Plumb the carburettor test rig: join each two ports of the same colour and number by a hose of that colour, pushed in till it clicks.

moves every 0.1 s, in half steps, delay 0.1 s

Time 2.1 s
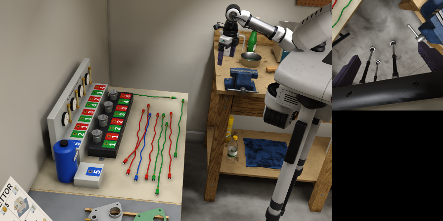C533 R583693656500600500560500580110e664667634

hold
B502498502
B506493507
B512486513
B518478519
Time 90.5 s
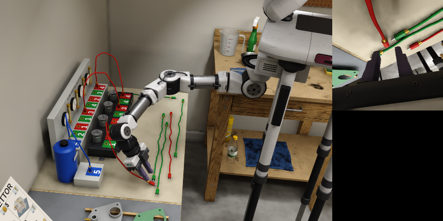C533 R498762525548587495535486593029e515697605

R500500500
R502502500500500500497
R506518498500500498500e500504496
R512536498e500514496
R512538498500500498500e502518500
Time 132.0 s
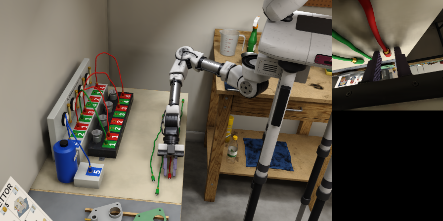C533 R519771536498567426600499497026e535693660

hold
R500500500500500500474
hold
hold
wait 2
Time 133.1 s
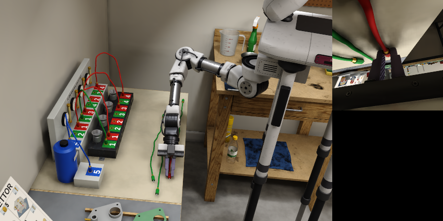C533 R519770536498567426600500497012e536692660

R489446528515486513500
R482448541519480517500
R474456549523478519500e518440509
R470464553523478521500e520446509
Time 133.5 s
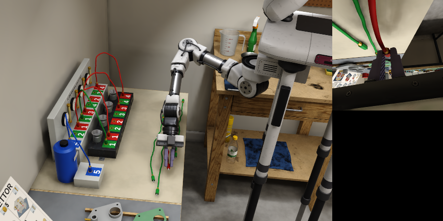C533 R517760542498574433599509507012e538681662

R464468553523478521500
R462472556523478521500
R462474558525478521500
R460476558525480521500
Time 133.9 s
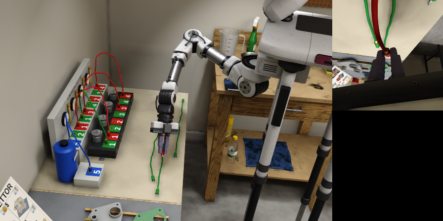C533 R509752555495585448593522528012e544670664

R458478556523478521500
R458482558523478521500e514492511
R458482558525480521500e512494510
R458484558525480521500e512498512
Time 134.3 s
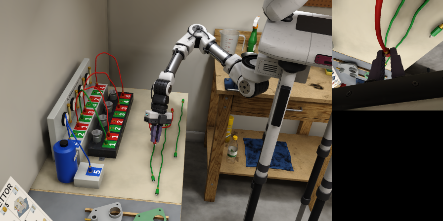C533 R500748568489592462583530547012e547666666

R456484558523478523500e513506514
R454486558523478523500
R456488558525478521500e510492506
R456488558525480521500e510508512
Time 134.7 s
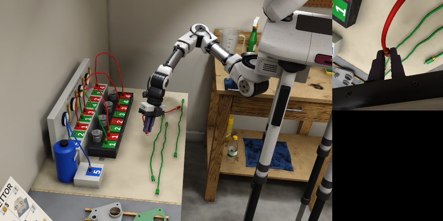C533 R491745579480595475570532563012e549666668

R454490556523480521500e513508514
R454490556523478523500e512492506
R454492558525478523500e514482505
R454492558525478521500e512502512
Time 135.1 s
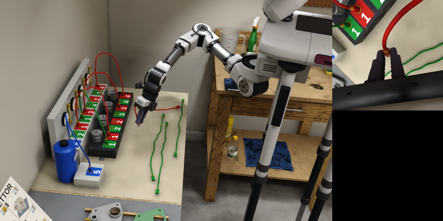C533 R482742592468594487554529579012e552666671

R452496556523478521500e511522516
R450500556523480521500
R450500554523480523500
R450504552523478523500
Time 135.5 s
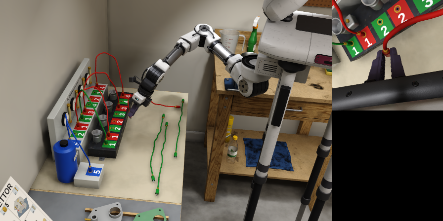C533 R470742606452588499534520592012e555668674

R450512550523478521500
R450522546523480521500e498512502
R451536532523480521500e490518498
R457546516519482519500e482534497
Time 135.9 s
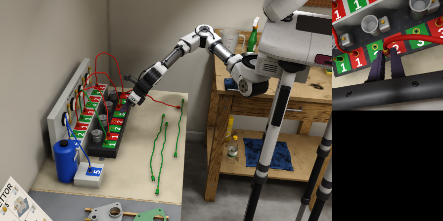C533 R459745616439579505516507599012e555671675

R466546507512490512500e480538495
R476538503506496506500e482528493
R488520500e490518496
R498506500e498506500
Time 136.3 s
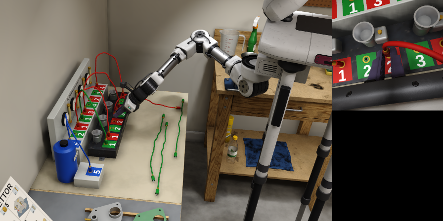C533 R453754618433574506508499600012e552678674

R500500500
hold
hold
hold
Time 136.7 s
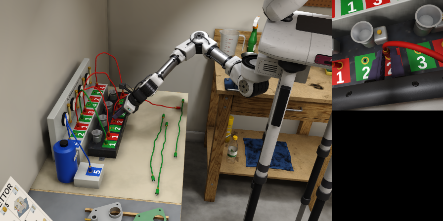C533 R453755618433574506508499600012e552678674

R502506500
R500514500
R500518500
R500522498
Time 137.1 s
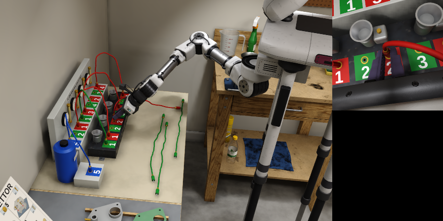C533 R453756618433574506508499600012e551680674

R500530500
R498540500498500498500
R496546500498500494500e490518494
R496544500500500492500
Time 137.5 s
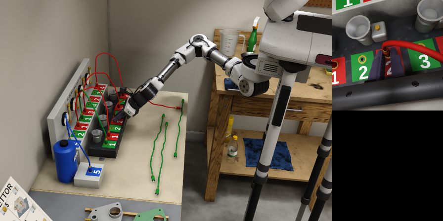C533 R453760618431572506509500600012e551683674

R496546502
R498542502
R500518502500500492500
R502496500500500496500
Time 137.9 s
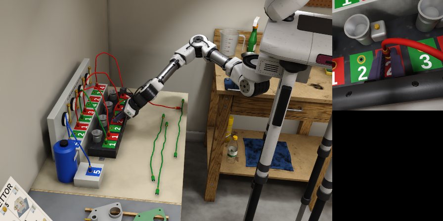C533 R453760618431572506508500600012e551683674

R502492500
hold
hold
R502490500500500500514
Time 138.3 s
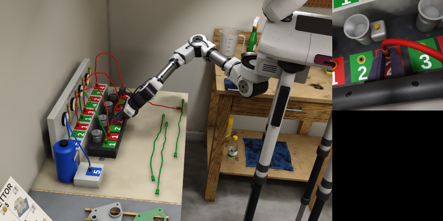C533 R452760618433574506508500600012e551682674

hold
hold
hold
hold
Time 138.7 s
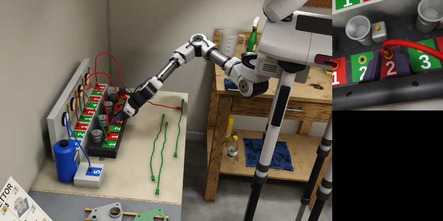C533 R453758618433574506508500600026e551681674

hold
hold
hold
R516484499500500500503e508478502
